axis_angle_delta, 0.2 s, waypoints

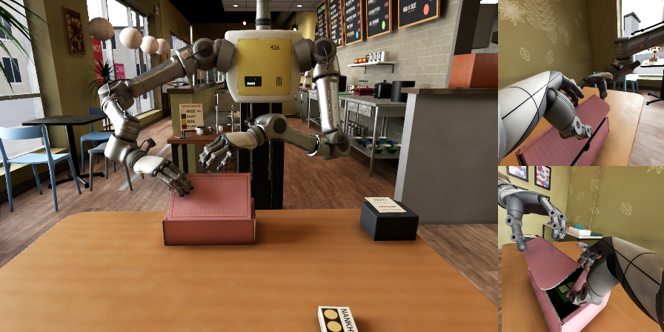R 560 -271 877, 0 62 -78, 75 52 42, 63, tips 12 11 134, 25 90 136, 6 90 135, -11 91 131. L 501 -186 936, 0 -62 -78, -74 53 -42, 63, tips 12 -11 134, 24 -90 135, 7 -91 135, -12 -91 131. Base. Camera 1420 -93 1193, -96 2 -28, 2 100 0

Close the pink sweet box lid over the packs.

right position: 0.0 0.0 -0.1; rotation: -0.65 0.76 0.04 0.1; gripper: 6.3; thumb: 0.0 -0.1 0.0; index: -0.1 0.0 0.0; middle: 0.1 0.2 0.0; ring: 0.0 0.2 0.0
left position: 0.1 -0.1 -0.1; gripper: 6.2; thumb: 0.0 0.0 0.0; index: 0.0 0.0 0.0; middle: 0.0 0.0 0.0; ring: 0.0 0.0 0.0
base: 0.0 0.0 0.0
